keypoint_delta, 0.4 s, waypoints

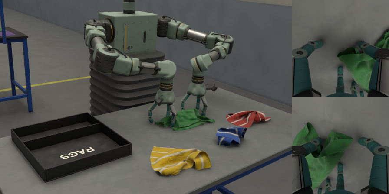R 109 638 1462, 0 100 0, -62 0 78, 99, tips 0 -57 147, 50 29 147, -50 29 147. L 271 639 1593, 0 100 0, 62 0 -78, 97, tips 0 57 147, 49 -28 147, -49 -28 147. Base. Camera 655, 1 34 94, 100 -4 0

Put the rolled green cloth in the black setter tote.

R500503500t500500500i500500500m499500500 L458503469503501497497501504t500500500i500500500m500500500 B500500500
